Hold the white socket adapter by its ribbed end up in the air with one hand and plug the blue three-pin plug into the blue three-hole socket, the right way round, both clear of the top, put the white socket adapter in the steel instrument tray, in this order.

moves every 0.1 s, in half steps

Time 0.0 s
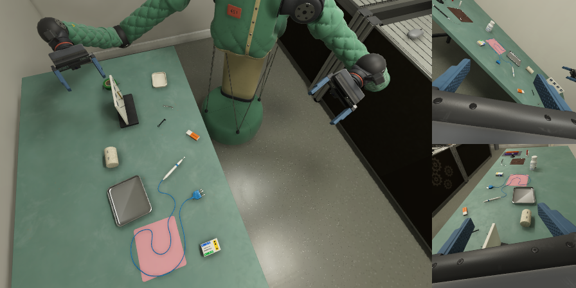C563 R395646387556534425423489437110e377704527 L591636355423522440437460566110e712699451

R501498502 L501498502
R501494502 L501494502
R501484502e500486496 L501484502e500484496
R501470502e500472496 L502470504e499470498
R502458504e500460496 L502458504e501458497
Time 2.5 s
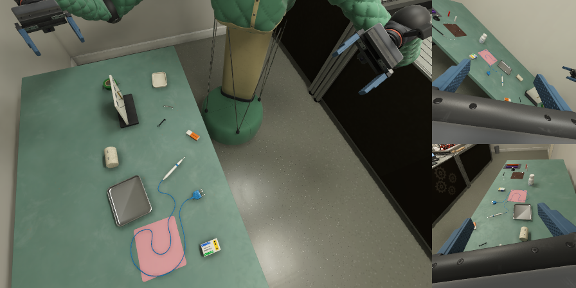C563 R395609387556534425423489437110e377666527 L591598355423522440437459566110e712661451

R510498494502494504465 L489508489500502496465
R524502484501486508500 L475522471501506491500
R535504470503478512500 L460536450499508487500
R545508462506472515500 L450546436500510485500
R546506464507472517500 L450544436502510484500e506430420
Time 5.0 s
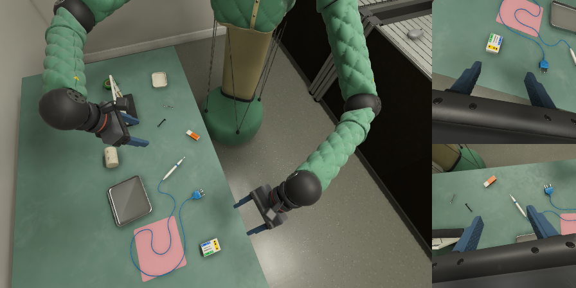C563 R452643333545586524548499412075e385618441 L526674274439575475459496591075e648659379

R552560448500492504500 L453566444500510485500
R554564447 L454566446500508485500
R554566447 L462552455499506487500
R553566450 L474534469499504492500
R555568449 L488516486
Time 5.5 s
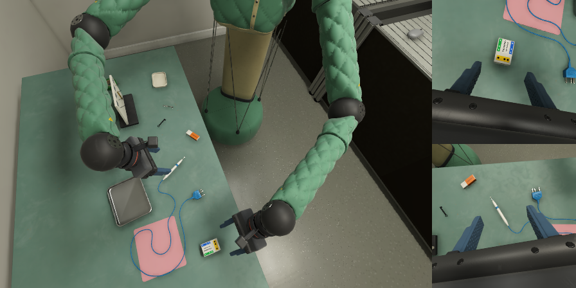C563 R465660320543586526551500414075e400623426 L517688263446581480465499594075e629657371

R553568450 L498502496499500498500
R554568452
R553570450
R548572450
R547570452
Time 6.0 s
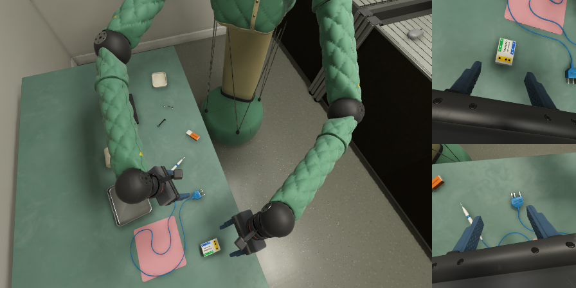C563 R480682304543586526551500414075e419628414 L517689262446582480465500594075e628656371

R539556462
R527538476
R512520488 L498494505
hold
hold
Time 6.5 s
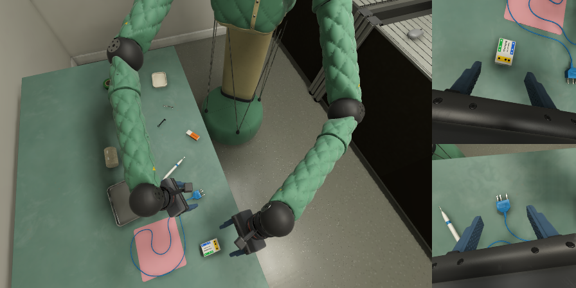C563 R485689299543587525550500414075e430631409 L517689262446582480465500594075e628656371

hold
hold
hold
R500494504 L499494503
R498494505 L497492503
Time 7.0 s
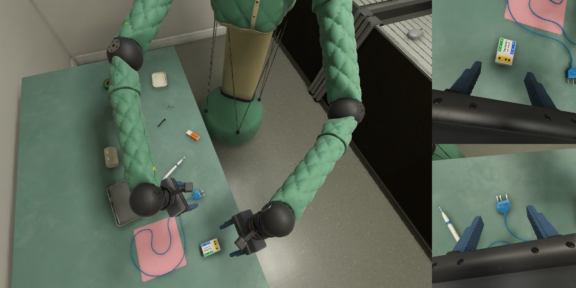C563 R485689299543587525550500414075e430631409 L517689262446582480465500594075e628656371

R498494505
hold
hold
L494510500500500500481
L487526499
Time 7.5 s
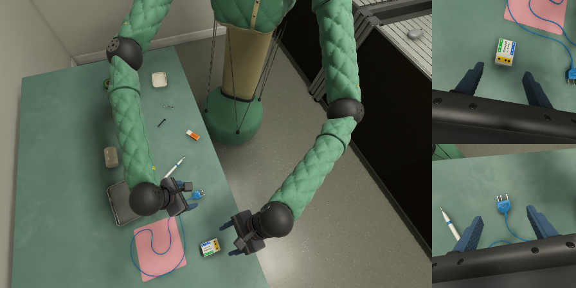C563 R485689299543587525550500413075e429631409 L516691262446582480465500594058e627656371

L481542497
R497496503 L479550496
L479548496
L483536496
L488526498
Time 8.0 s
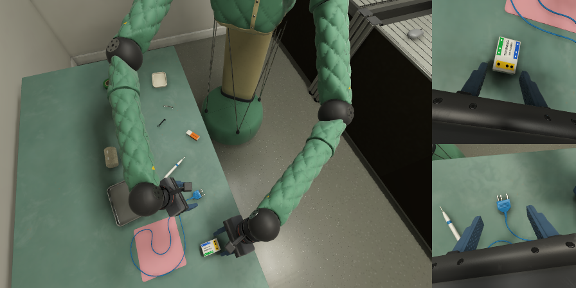C563 R485689299543587525550500414075e429631409 L511703260446582480465500594056e620659371

L491518499
L494510500
L496504502
hold
hold
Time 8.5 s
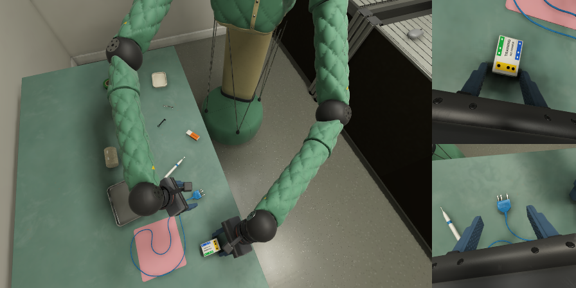C563 R485689299543587525550500413075e429631409 L510706259446582480465500594056e618660371

L499496503500500500460
L499496503500500500460
L499494503500500500460
hold
L499496503
L499496503500500500460
L499496503500500500490
L499496503499500498490
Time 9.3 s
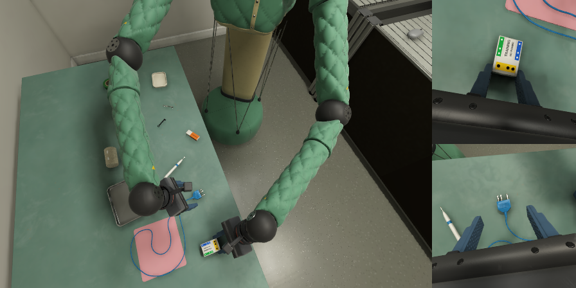C563 R485689299543587525550500414075e429631409 L510706259446582480465500594040e618660371

L499496503499500498490
hold
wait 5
L502496504
hold
hold
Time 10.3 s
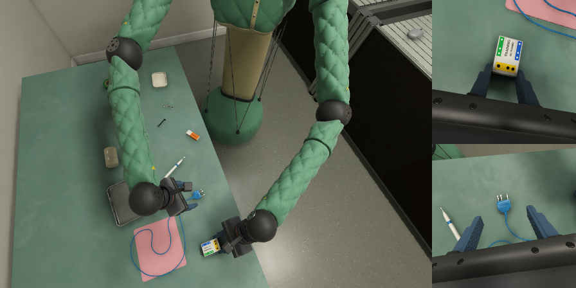C563 R485689299543587525550500414075e429631409 L510706260446582480465500594040e618660371

hold
L499484503e472500496
L499470503500500500500
L499452507501498502500
L499438513503494503500
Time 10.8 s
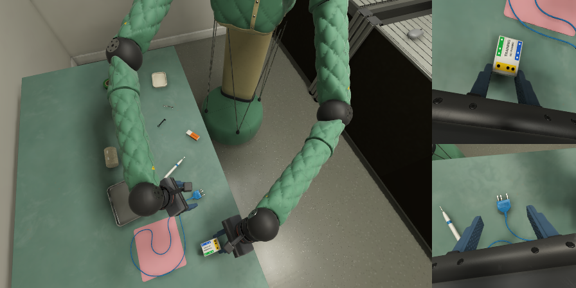C563 R485689299543587525550500413075e429631409 L510701260446582480464499593040e619660371

L499432529509486505500
L498432538514480507500
L499436544515476509500
L496440547517474510500
L498448548517474510500
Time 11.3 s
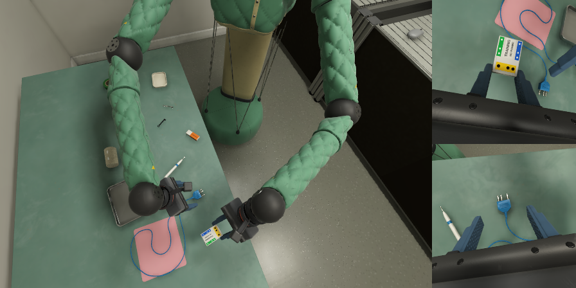C563 R485689299543587525550500413075e429631409 L510683271444580479446484583040e627659372

L498454546515476511500
L496466538512480508500
L498476527510486504500
L498486516505492502500
hold
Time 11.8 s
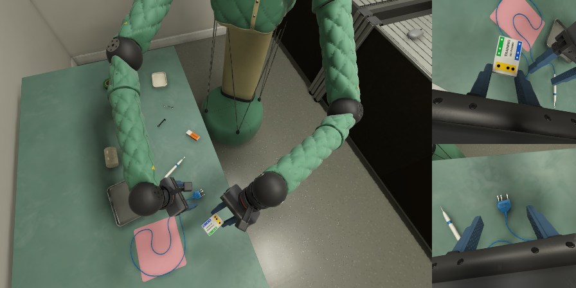C563 R485689299543587525550500414075e429631409 L509677278443579478436474572040e631661374

hold
hold
R503510507500500500473
R509526511
R514542514500502500500
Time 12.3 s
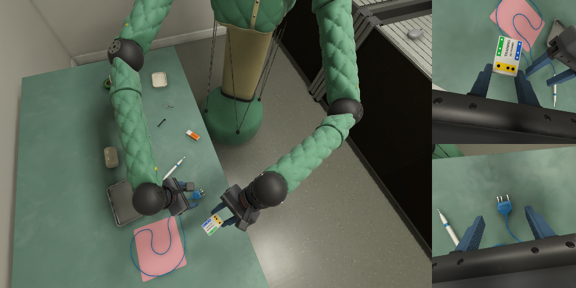C563 R487693300543587525550500413059e430632410 L509677278443579478436474573040e631661375

R514548514
R514546514500502500500
R514540514
R510528509
R506518508
